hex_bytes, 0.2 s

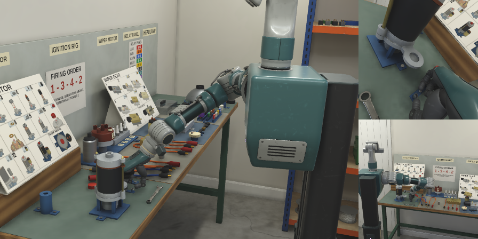R -141 648 1330, 0 100 0, -98 0 -21, 11, tips 17 28 106, 17 65 108, 7 43 74, -10 40 66, -21 39 59. Base. Camera 656, 1 28 96, 100 -4 0

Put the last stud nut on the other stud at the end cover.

806801803800800800E23800800800800800800800800800800800800800800800800800800
